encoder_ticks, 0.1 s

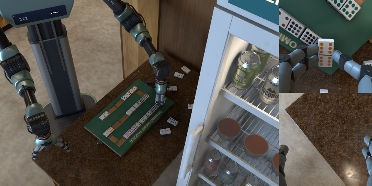R joints 33 -14 57 -12 -91 -82, 579 -107 110, 0 0 -100, 0 100 0, 126, tips 0 -75 146, 12 74 147, -12 74 147. L joints 2 35 79 35 -83 -31, 420 476 54, 0 0 -100, -91 41 0, 21, tips 0 20 145, 12 -19 146, -12 -19 146. Torso joints 823. Base. Camera 1368 40 1398, -59 20 -78, 32 95 0
2427,1884,2696,1911,1012,1113,126,0,-75,146,12,74,147,-12,74,147,2076,2446,2944,2446,1102,1698,21,0,20,145,12,-19,146,-12,-19,146,823,0,0,2048

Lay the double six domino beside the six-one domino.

2426,1883,2696,1911,1012,1113,126,0,-75,146,12,74,147,-12,74,147,2085,2374,2988,2372,1060,1856,6,0,11,142,12,-12,144,-12,-11,144,823,0,0,2048
